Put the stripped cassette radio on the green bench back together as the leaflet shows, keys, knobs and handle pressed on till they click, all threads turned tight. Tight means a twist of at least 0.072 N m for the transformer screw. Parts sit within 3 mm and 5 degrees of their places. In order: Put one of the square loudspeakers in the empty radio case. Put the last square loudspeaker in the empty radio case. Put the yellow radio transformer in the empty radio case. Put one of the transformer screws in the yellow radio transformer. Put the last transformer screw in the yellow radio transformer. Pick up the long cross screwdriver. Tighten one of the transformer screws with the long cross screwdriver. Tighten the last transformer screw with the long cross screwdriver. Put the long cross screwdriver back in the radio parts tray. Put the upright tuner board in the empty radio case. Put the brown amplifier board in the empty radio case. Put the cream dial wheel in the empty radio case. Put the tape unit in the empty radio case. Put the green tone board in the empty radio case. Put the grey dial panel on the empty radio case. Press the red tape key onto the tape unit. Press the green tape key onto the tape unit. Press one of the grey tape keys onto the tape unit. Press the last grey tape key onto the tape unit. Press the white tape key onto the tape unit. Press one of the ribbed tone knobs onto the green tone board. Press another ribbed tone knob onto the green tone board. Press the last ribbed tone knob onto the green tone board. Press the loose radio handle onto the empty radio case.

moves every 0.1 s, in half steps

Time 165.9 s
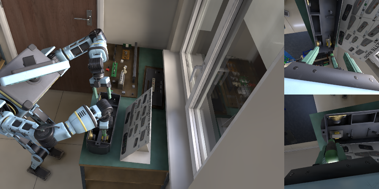C548 R486818452501600502496498600029e420780414 L479799498524588458590464476080e460763597

R500508500500504500500
R500508500500522500500
R500508503500548500500e497494500
R501508501501578499500
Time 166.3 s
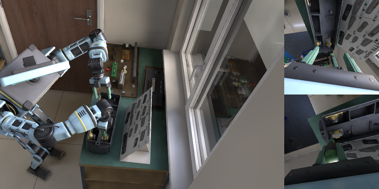C548 R486819452501600501521499598029e420779414 L479800498524588458590464476080e460764597

R500508500503600500500
R500506500504612498500
R500506500501614499500e500498497
R501506501501612499500
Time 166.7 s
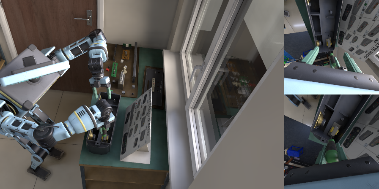C548 R486819451502600501580498560029e419779413 L479799498524588458590464476080e460763597

R501506501501612499500e497492500
R500506500501614499500
R500506500501618499500
R501506499501618499500e497494500
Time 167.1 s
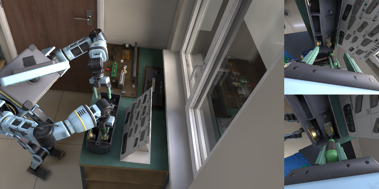C548 R486819452502600499598498478029e419778414 L479799498524588458590464476080e460763597

R501506499501618499500
R500506500501618499500e500494503
R500506500500618497500
R501506499501618499500e497490503
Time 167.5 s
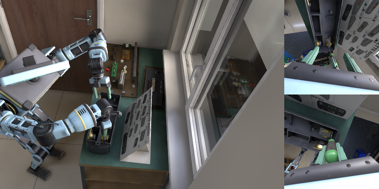C548 R486819452501600498535498406029e419776415 L479799498524588458590464476080e460763597

R501506499501620499500
R500506500501618499500
R500506500499618499500
R500506500500618500500e499492504
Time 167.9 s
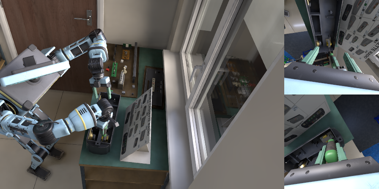C548 R486819452500600499449499414029e419774415 L479799498524588458590464476080e460763597

R499506499500618500500
R499508499500618500500
R499508499500618500500e499494501
R500508500500618500500e499490504
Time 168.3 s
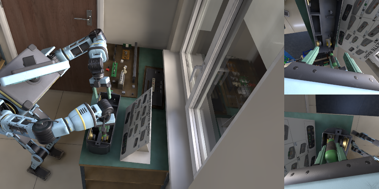C548 R486819452499600500403499474029e418772416 L479799498524588458590464476080e460763597

R500508500500618500500e497490503
R500508500500584500500e499494501
R499508499500536500500
hold
